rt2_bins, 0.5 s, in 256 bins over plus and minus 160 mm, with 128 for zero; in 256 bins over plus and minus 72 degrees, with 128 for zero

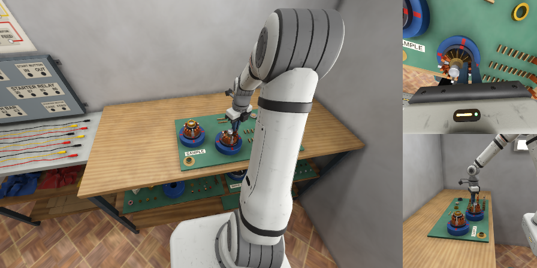R 513 -115 115, 0 0 -100, 40 -92 0, 6. Base. Camera 1 137 680, 66 -11 -74, -17 -99 0

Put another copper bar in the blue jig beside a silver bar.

0 128 128 124 128 128 128 217 128 128 128
